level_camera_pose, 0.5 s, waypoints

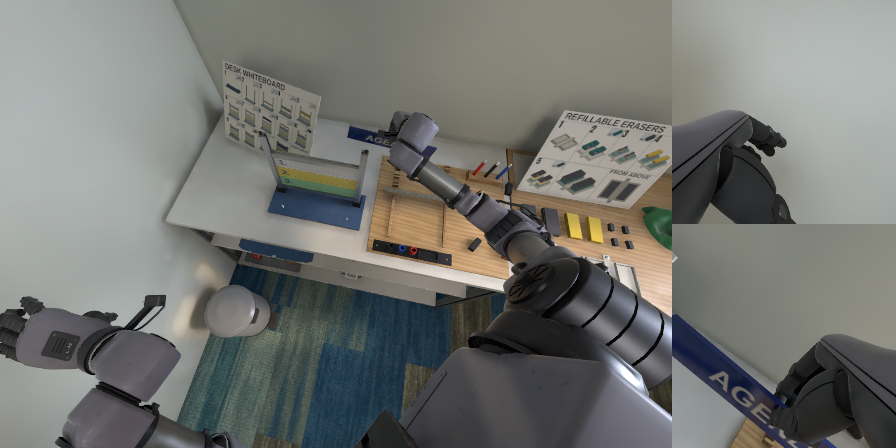R 181 628 581, -8 98 18, 13 -17 98, 0, tips 15 40 124, 21 54 125, 5 53 125, -12 42 57, -28 39 52. L -475 472 34, -66 71 26, 71 69 -9, 96, tips 15 12 123, 26 -105 124, 5 -106 125, -16 -106 122, -40 -102 103. Base. Camera 869, 0 92 40, 100 0 0
R545657395492598518513483598000t500500500i500500500m500500500r500500500l500500500 L381618258434571526571569491096t500500500i500500500m500500500r500500500l500500500 B500500500

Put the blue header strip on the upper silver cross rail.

R503634389487597521515481597000t505536480i498479490m500481488l500500501 L381618259434571526572569491096
